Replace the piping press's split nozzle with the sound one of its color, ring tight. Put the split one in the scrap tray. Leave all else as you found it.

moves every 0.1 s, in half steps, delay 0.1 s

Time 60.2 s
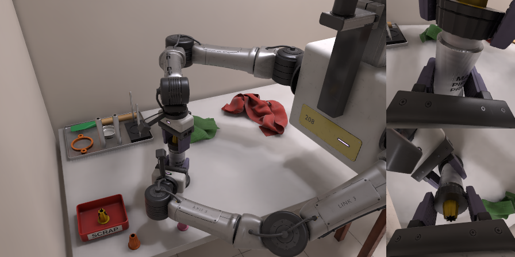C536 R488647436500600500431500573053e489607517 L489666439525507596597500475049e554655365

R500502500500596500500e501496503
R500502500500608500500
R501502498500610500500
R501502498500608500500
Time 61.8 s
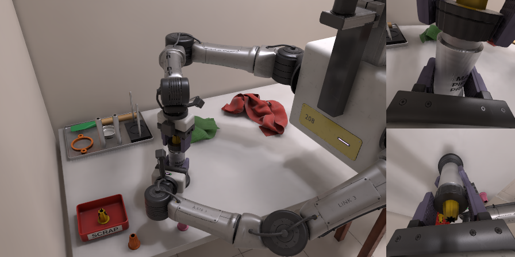C536 R488648436500600500580500441053e489605517 L489665439525507597597500475049e554655366

R499502497500608500500e500496500
R498502499498608499500
R498502499498608499500
R498502499500608500500
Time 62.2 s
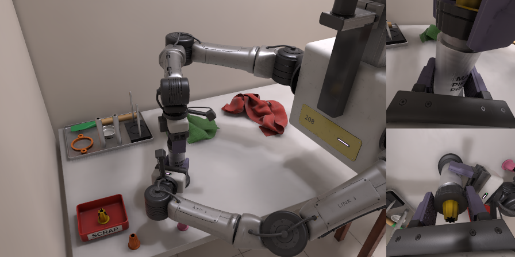C536 R489648436500600500516500401053e489605517 L489665439525507596597500475049e554655365

R498502499500608500500e500498500
R498502499500608500500
R498502499500604500500
R500502500500588500500e501496503
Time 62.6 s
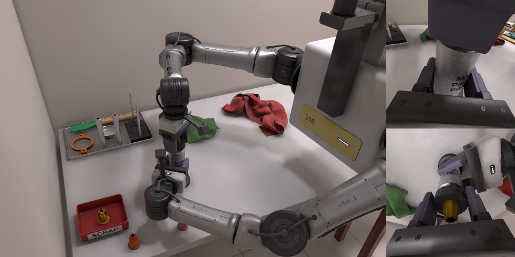C536 R489648436500600500443501418053e489605517 L489665439525507596597500475049e554655366

R500502500499568502500
R500502500497538501500
R498502499498514499500
hold
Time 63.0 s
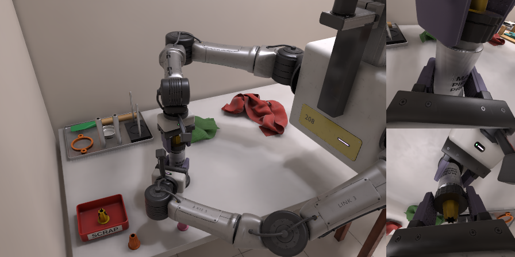C536 R489648436500600500411500455053e489604517 L489666439525507596597500475049e554655365

R498502499500500500500
hold
R500500500
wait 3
R500500500500500500510
R500500500500500500508
hold
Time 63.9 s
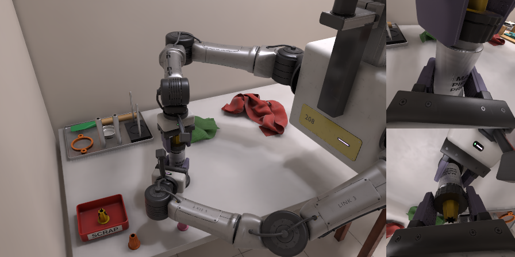C536 R489648436500600500410500456053e489604517 L489666439525507596597500475049e554655365

hold
hold
hold
R500500500500498500500
R500500500500480500500
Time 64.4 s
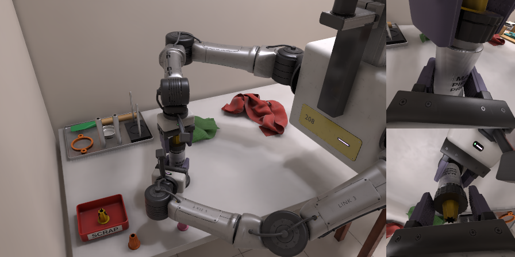C536 R489648436500600500410500456061e489604517 L489666439525507596597500475049e554655365

R500502500500456500500
R500502500500428500500
R500502500500402500500
R500500500500390500500e500498500
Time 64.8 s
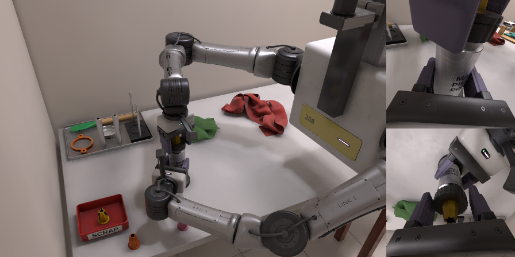C536 R489648436500600500427500432061e489605517 L489666439525507596597500475049e554655365

R500500500500386500500
R500498500499384502500
R500500500500384500500
R500500500500386500500e500500500
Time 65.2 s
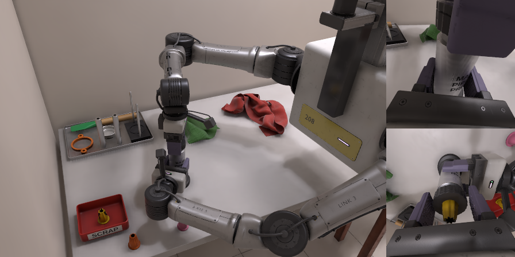C536 R489648436500600500498500400061e489605517 L489666439525507596597500475049e554655365

R500500500500386500500
R500500500500386500500
R500500500500384500500e500500500
R500500500500384500500
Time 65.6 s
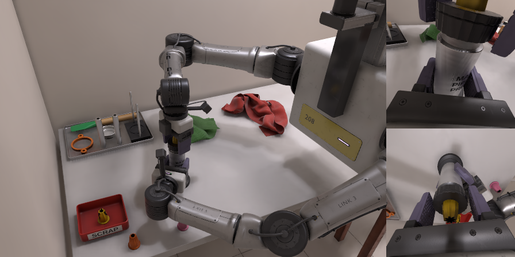C536 R489648436500600500572500430061e489606517 L489666439525507596597500475049e554655365

R500500500500386500500
R500500500500386500500
R500500500500384500500e501496503
R502500501500386500500
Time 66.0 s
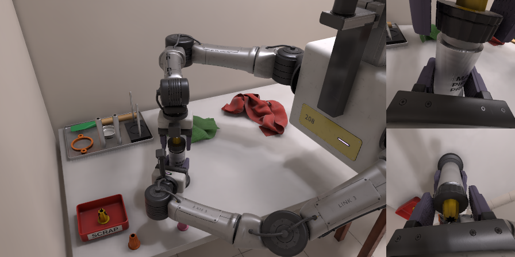C536 R488648435500600500600500505061e489606517 L489666439525507596597500475049e554655365

R500498500499386502500
R500500500499386502500
R499500502500386500500
R500500500500386500500e501498503
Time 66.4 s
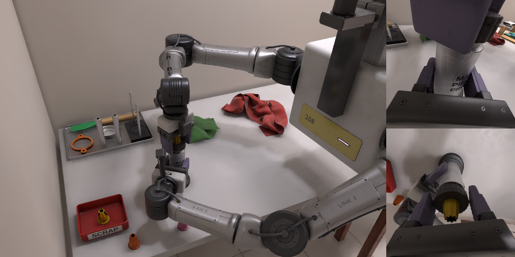C536 R489648435500600500564500577061e489606517 L489666439525507596597500475049e554655365

R500500500500386500500
R500500500500384500500
R500500500500386500500
R500498500500400500500
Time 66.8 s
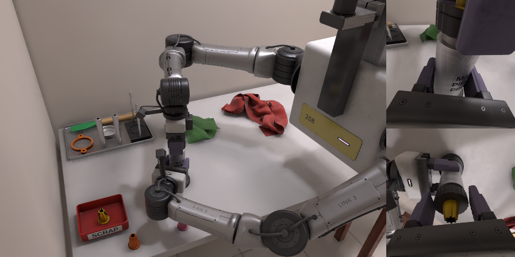C536 R489648436500600500488500599061e489607517 L489666439525507596597500475049e554655366

R500500500500420500481e498498499
R500500500500442500500
R500500500499462502500
R500500500499482502500
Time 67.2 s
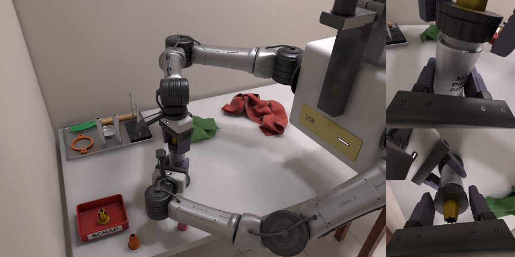C536 R488648436501600500434500575061e489607517 L489666439525507596597500475049e554655365

R500500500500494500500
hold
hold
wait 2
R500500500500522500500
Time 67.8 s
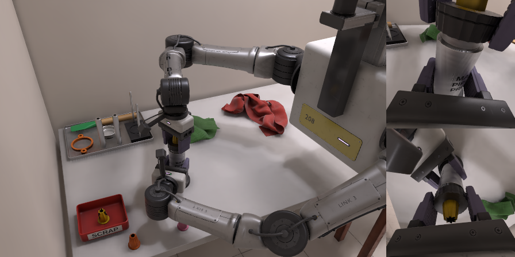C536 R488648436500600500428500569052e489607517 L489666439525507596597500475049e554655365

R500500500500550500500
R500500500500578500500e499496502
R500502500500596500500
R500502500500606500500
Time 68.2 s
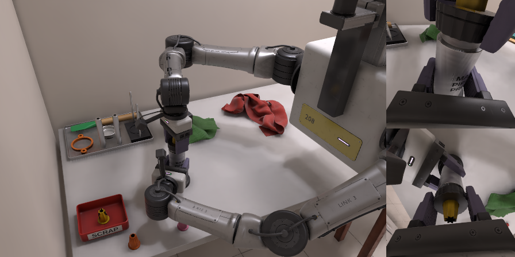C536 R488648436500600500453500588052e489607517 L489666439525507596597500474049e554655366

R501502498500608500500e499498502
R501502498500608500500
R501502498498608499500
R501502498498608499500
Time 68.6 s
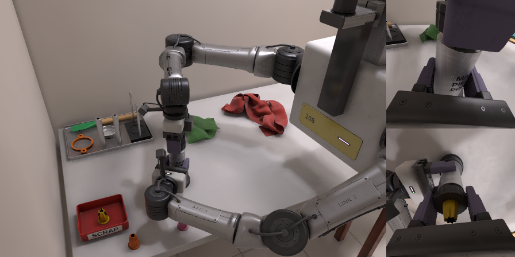C536 R488648436500600500527500596052e489606517 L489666439525507596597500474049e554655366

R501502498500608500500e500496500 Le500502500
R501502498500606500500
R501502498500608500500
R501502498498608499500
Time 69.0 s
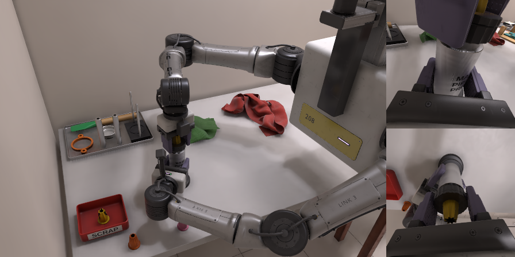C536 R488648436500600500586500550052e489606517 L489665439525507596597500475049e554655366

R501502498498608499500e500496500 Le500502500
R501502498500608500500
R499502497500608500500
R499502497498608499500
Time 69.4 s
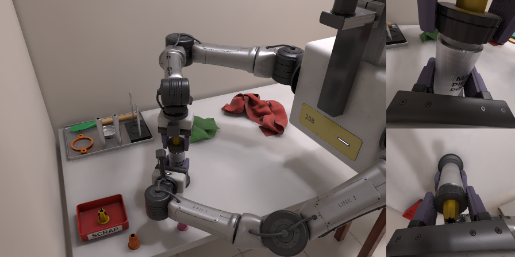C536 R489648436500600500597500476052e489606518 L489665439525507596597500475049e554655366

R498502499498608499500e501496498
R500502500500608500500
R499502497500608500500
R498502499500608500500
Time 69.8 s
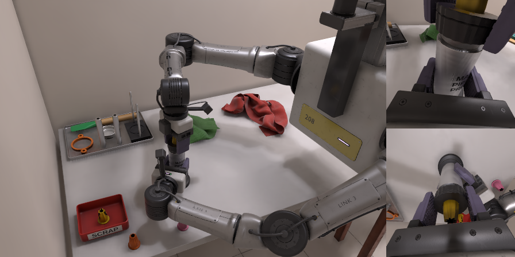C536 R489648436500600500553500415052e489605517 L489665439525507596597500475049e554655366

R498502499498610499500e501494498
R500502500498610499500
R500502500500608500500
R498502499500608500500
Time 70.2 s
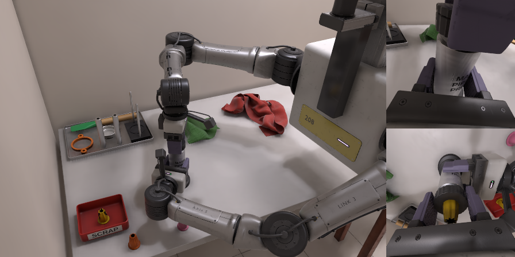C536 R489648436500600500477500403052e489605517 L489665439525507596597500475049e554656365

R498502499500606500500
R498502499500588500500
R500502500500566500500
R500502500500538500500
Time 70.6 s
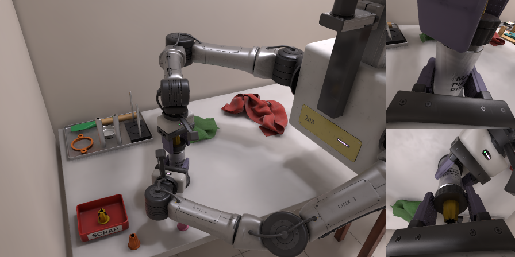C536 R489649436500600500419500442052e489605517 L489666439525507596597500475049e554656365

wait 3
R500500500500500500510
R500500500500500500509
hold
hold
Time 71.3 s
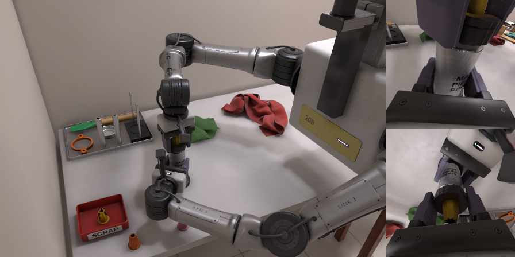C536 R489649436500600500410500456052e489605517 L489666439525507596597500475049e554656365

hold
hold
R500502500500486500500
R500502500500464500500e500494500
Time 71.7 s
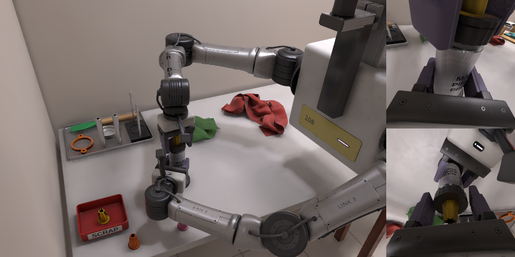C536 R489649436500600500410500456061e489605517 L489666439525507596597500475049e554656365

R500500500500436500500
R499498502500410500500
R499500502500392500500
R500500500500386500500
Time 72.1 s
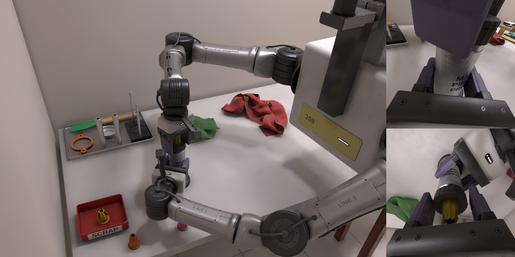C536 R489649436500600500436500423061e489605517 L489666439525507596597500475049e554655366

R500500500500384500500e500500500
R500500500500386500500
R500500500500386500500
R500500500500386500500e501498503
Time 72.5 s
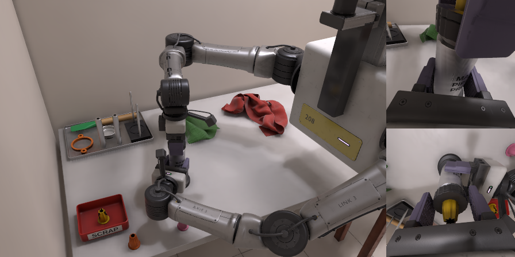C536 R488649436500600500512500401061e489606517 L489666439525507596597500475049e554655366

R500500500500384500500
R500500500500386500500
R500500500500386500500
R500500500500386500500e500500500
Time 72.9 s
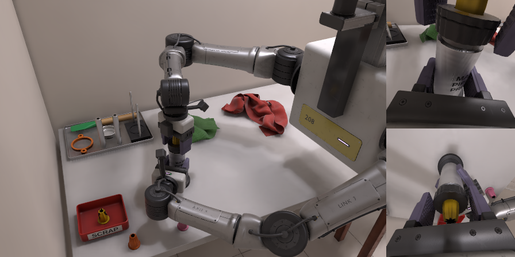C536 R489649436500600500581500442061e489606517 L489666439525507596597500475049e554655365

R500500500500384500500
R500500500500386500500
R500500500500386500500e501500503
R500500500500386500500
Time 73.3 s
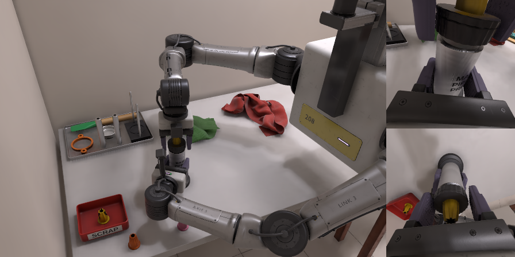C536 R488649436500600500598500520061e489606517 L489666439525507596597500475049e554655366

R500500500500384500500
R500500500500384500500
R500500500499384502500e499500502
R500500500499386502500
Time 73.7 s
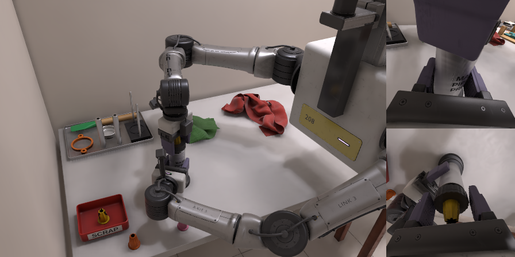C536 R489649436500600500552500585061e489607517 L489666439525507596597500475049e554655366

R500500500500386500500
R500500500500386500500e498500499
R500500500500394500500
R501500503500412500500
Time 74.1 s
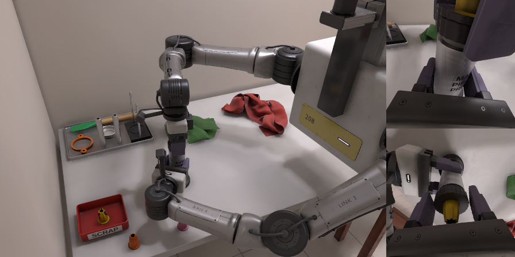C536 R489649435500600500473500596061e489607517 L489666439525507596597500475049e554655366

R502500501500436500481
R500500500500458500500
R500500500500476500500
hold
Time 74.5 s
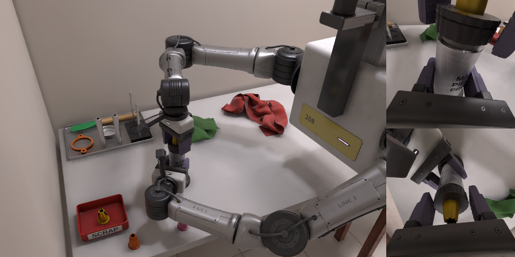C536 R489649436500600500431500572061e489607517 L489666439525507596597500475049e554655366

R500500500
hold
hold
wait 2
R500500500500522500500e499492502
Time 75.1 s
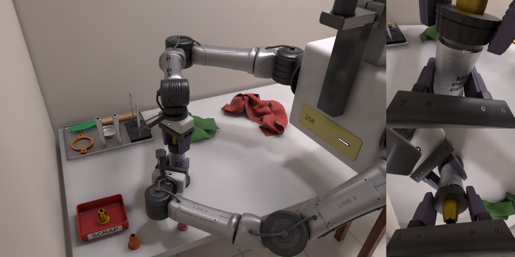C536 R489649436500600500428500569053e489607517 L489666439525507596597500475049e554655366

R500500500500550500500
R500500500500578500500
R500500500500596500500
R500500500500606500500
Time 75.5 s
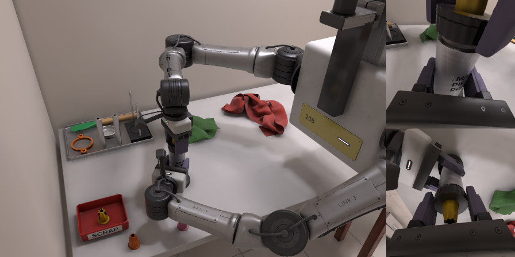C536 R489649436500600500461500592053e489607517 L489666439525507596597500474049e554655366

R500500500500608500500e499496502
R501500498500608500500
R501500498500608500500
R501500498500608500500
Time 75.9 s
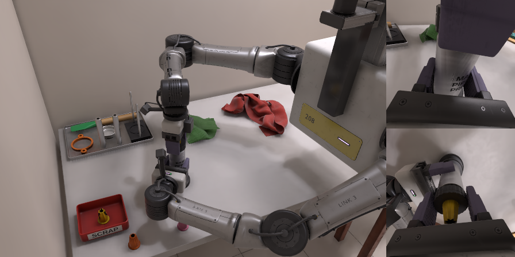C536 R489649436500600500536500593053e489607517 L489666439525507596597500474049e554655366

R500500500500608500500e499496502
R500500500500608500500
R500500500500608500500
R501500498500608500500e500496500 Le500502500
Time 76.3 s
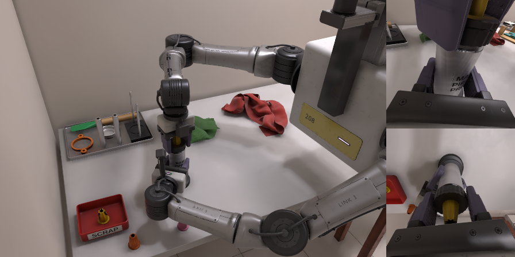C536 R489649436500600500591500542053e489606517 L489666439525507596597500475049e554655366

R501500498500608500500
R498500499498608499500
R498500499498608499500
R500500500500608500500e502494501
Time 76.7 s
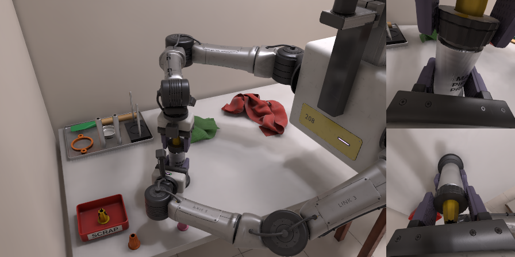C536 R489649436500600500594500466053e489606517 L489665439525507596597500475049e554655366

R501500498500608500500
R498500499498608499500
R498500499498608499500
R498500499498610499500
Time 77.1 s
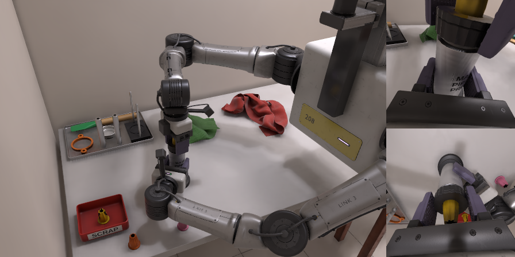C536 R489649436500600500544500410053e489606517 L489665439525507596597500475049e554655366

R501500498500608500500e500496500
R500500500500608500500
R498500499498608499500
R498500499498608499500e502498501 Le500502500
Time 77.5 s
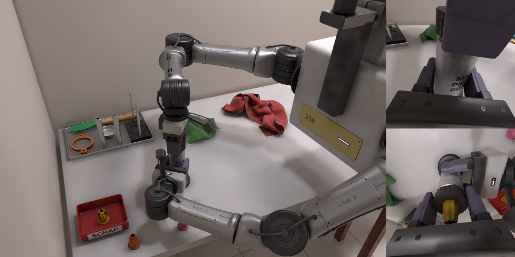C536 R489649436500600500469500405053e489606517 L489666439525507596597500475049e554655366

R498500499500606500500
R500500500500588500500
R500500500500566500500
R500500500500538500500
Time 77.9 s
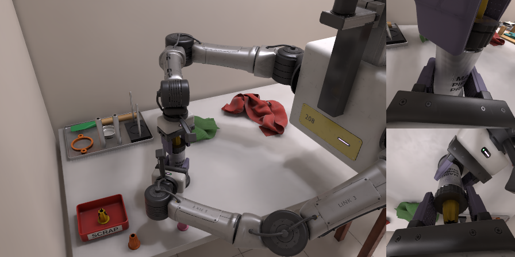C536 R489649436500600500416500446053e489605517 L489666439525507596597500475049e554655366

hold
hold
hold
R500500500498500499510
R500500500498500499508
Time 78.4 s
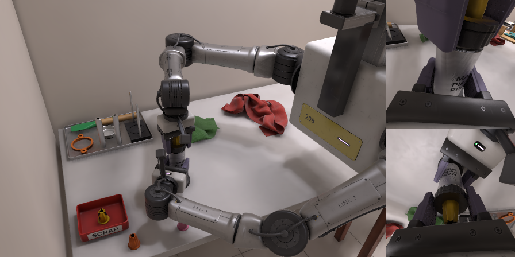C536 R489649436500600500410500456053e489606517 L489666439525507596597500475049e554655366

R500500500500500500500
hold
hold
hold
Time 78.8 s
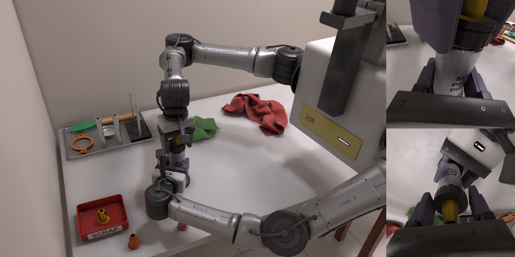C536 R489649436500600500410500456061e489606517 L489666439525507596597500475049e554655366

R500500500500488500500
R500500500500466500500
R500500500500438500500e501496503
R500500500500410500500
